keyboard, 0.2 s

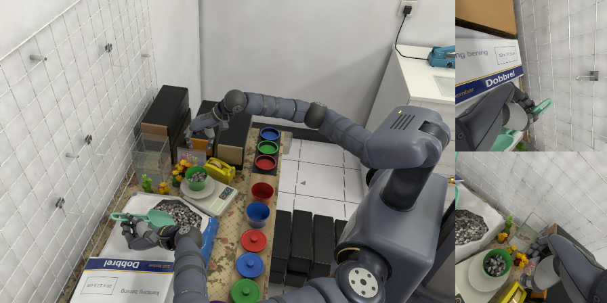R -74 856 973, -6 100 -1, -99 -5 15, 44, tips 15 18 124, 24 76 125, 6 76 125, -10 40 66, -22 39 60. L -262 857 646, -61 -3 79, 57 -71 41, 0, tips 15 -38 124, 20 -53 125, 4 -51 126, -13 -48 120, -27 -47 108. Base. Camera 1044, 2 67 74, 100 -3 0

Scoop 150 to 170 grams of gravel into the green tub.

L> d1 r14 w12 k1 e3 j3
